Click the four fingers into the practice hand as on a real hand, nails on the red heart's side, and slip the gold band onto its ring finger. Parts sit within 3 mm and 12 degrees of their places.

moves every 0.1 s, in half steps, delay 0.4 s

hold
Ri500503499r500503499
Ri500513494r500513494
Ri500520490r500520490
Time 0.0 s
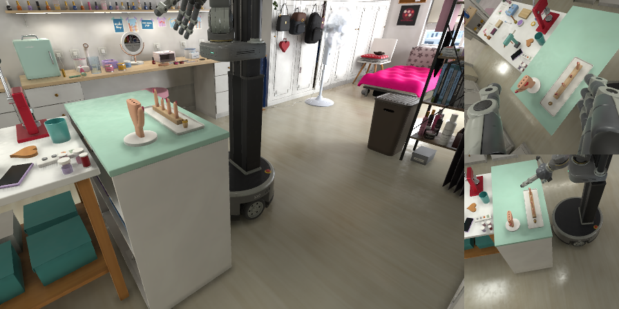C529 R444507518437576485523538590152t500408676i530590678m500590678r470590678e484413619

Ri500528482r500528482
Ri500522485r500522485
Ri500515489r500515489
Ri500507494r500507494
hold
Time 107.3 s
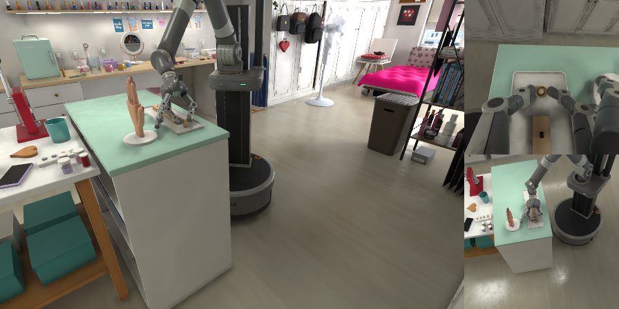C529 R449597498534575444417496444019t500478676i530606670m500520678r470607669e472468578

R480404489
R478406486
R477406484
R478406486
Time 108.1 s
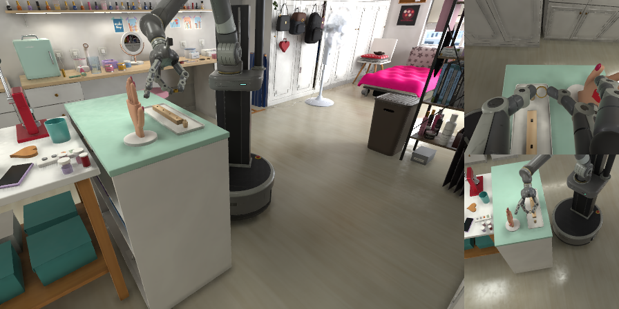C529 R443562495534575444417496444019t500478676i530605670m500520678r470606671e480459594

R433454457
R421476450
R416494449
R417504451
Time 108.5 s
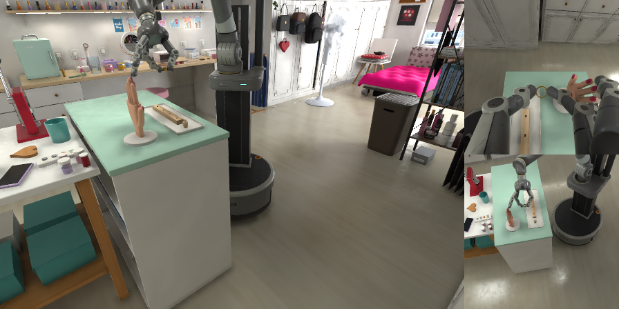C529 R436541491534576444417496444019t500478676i530605670m500520678r470606671e479458595

R425514455
R452528470
R481536487
R496522498
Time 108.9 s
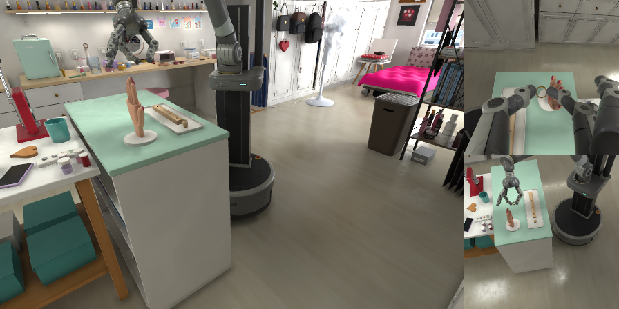C529 R419534480534576445417496444019t500478676i530605670m500520678r470606671e470466582

R500508500
hold
hold
R501516502
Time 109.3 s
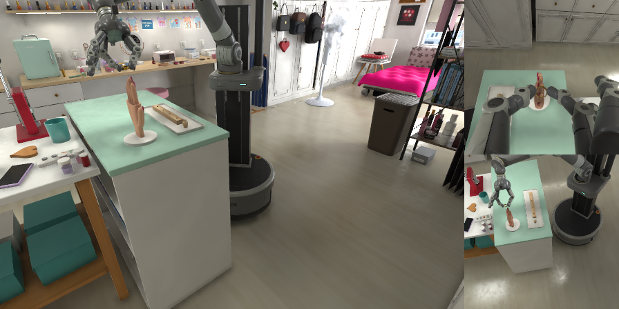C529 R408540474535576445417497444019t500478676i530605670m500520678r470606671e461474573

R501532502e503506490
R502542499
R502546499
R500544500
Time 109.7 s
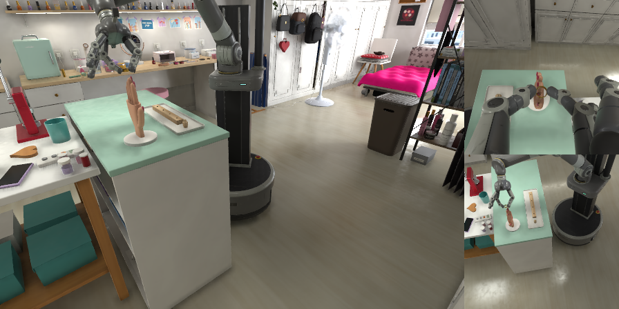C529 R408541474534575444417496444019t500478676i530605670m500520678r470606671e461474574

R501544502
R503546500
R502546499
R500540500
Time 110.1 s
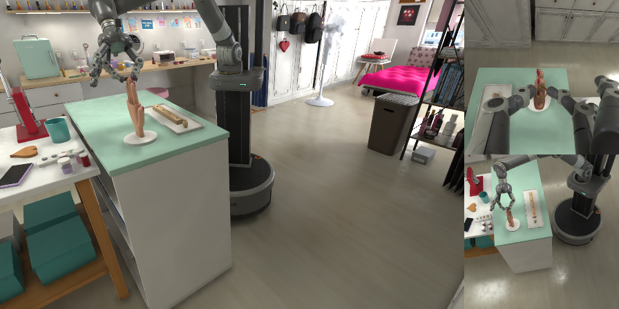C529 R408549474534575444417496444019t500478676i530605670m500520678r470606671e461476572

R500534500
R498526501
R498520501
hold
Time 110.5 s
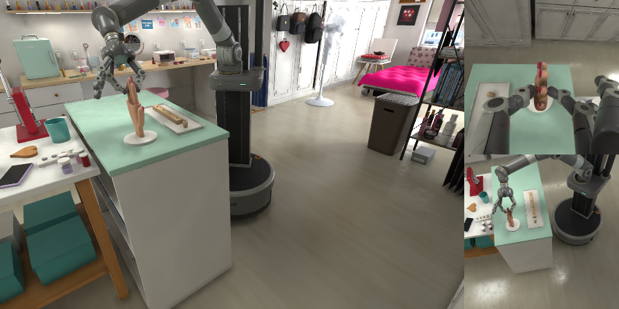C529 R409559473534575444417496444019t500478676i530605670m500520678r470606671e460478570

hold
hold
hold
Rt500502499m500497499
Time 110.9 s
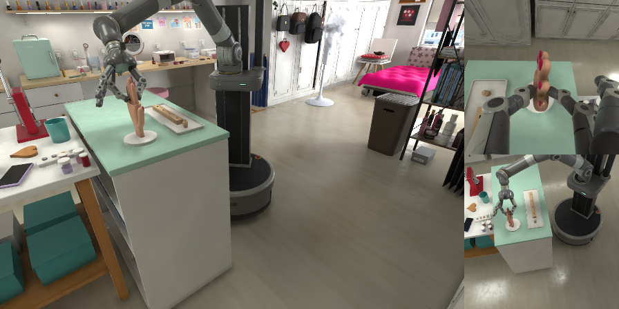C529 R408566474534575444417496444019t500478676i530605670m500520678r470606671e458479569

Rt500501500m500499500
Rt500498500m500502500
Rt500497500m500503500
Rt500496500m500504500
Rt500492500i500505497m500507500r500505497
Rt500491500i500512493m500508500r500512492
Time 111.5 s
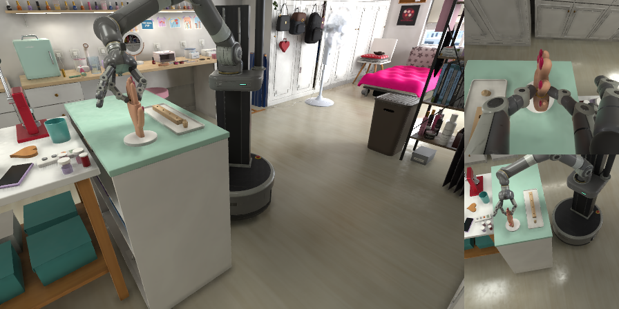C529 R408566474534575444417496444020t500478676i530605670m500521678r470606671e458479569

Rt500493500i500515490r500514490
Ri500512491r500513491
R500492500t500496500i500506494m500504500r500509493
R500474500t500488500i500505496m500511500
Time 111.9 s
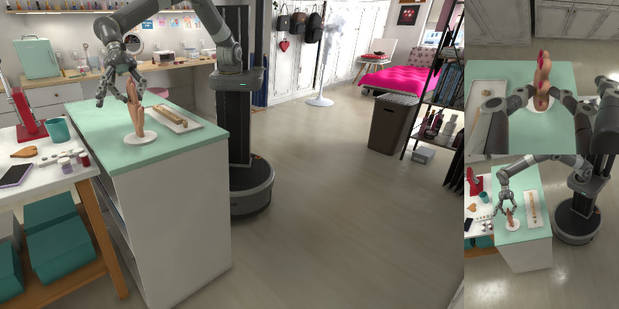C529 R408566474534575444417496444028t500474676i530606670m500525678r470606670e459479569

R500452500t500488500m500512500r500502498
R500426500
R501408502i500505496r500501499
R500400507
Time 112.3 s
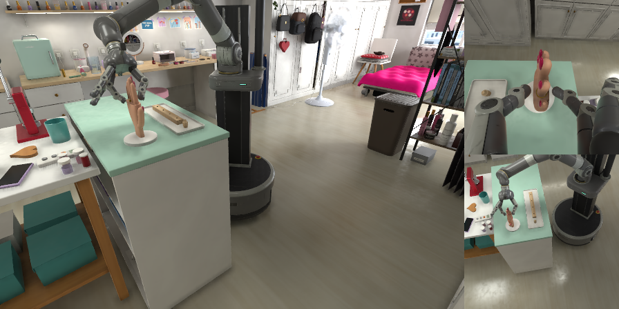C529 R408565474534575444417496444041t500467676i530619662m500531678r470622659e459479569

R501408522499498498500
R499430554498498497500i500501499
R499452582495500496500
R499466593494500495500
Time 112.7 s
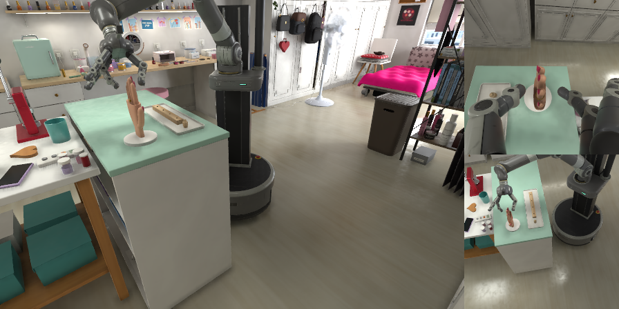C529 R408550474534575444417496444063t500456676i530622659m500543678r470624657e461475572

R500478588497498495500
R499486569497498495500
R499492547
R502498523
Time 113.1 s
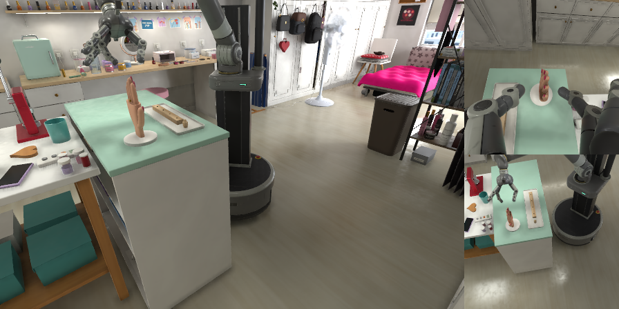C529 R408534485535574442417496444065t500455676i530625657m500543678r470625657e464468582

hold
R497502500
hold
R500500500
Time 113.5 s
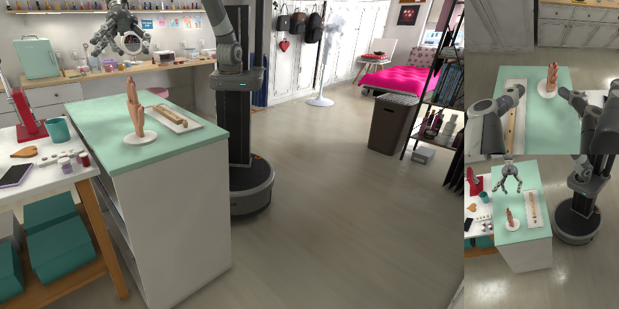C529 R408530500537571439417496444065t500455676i530625657m500543678r470625657e466463592

hold
hold
hold
hold
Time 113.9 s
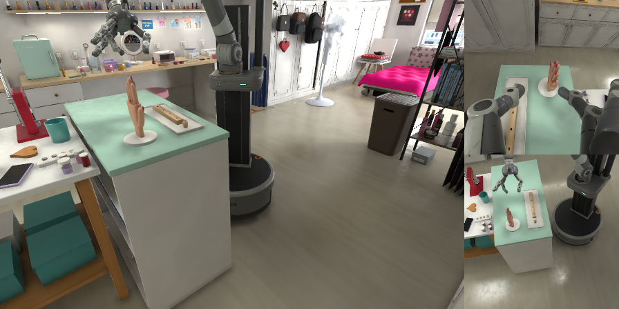C529 R408530501537571440417496444065t500455676i530625657m500543678r470625657e466463592

hold
hold
hold
hold
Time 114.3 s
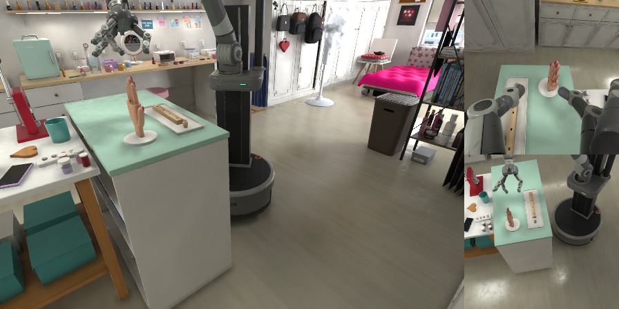C529 R408530501537571440417496444065t500455676i530625657m500543678r470625657e466463592

hold
hold
hold
hold
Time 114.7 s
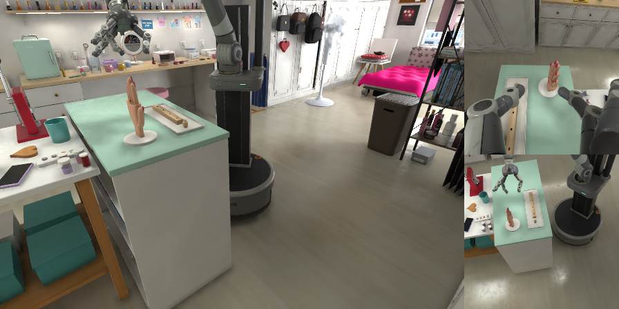C529 R408530501537571440417496444065t500455676i530625657m500543678r470625657e466463592

hold
hold
hold
hold
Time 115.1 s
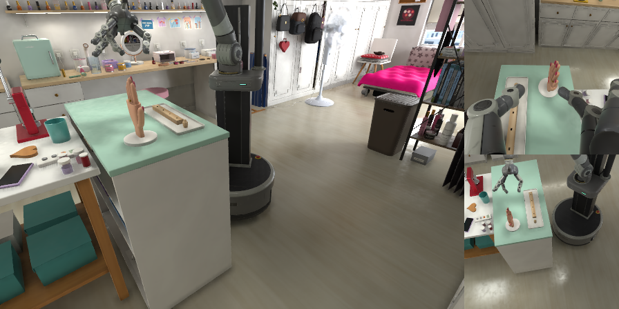C529 R408530501537571440417496444065t500455676i530625657m500543678r470625657e466463592

done
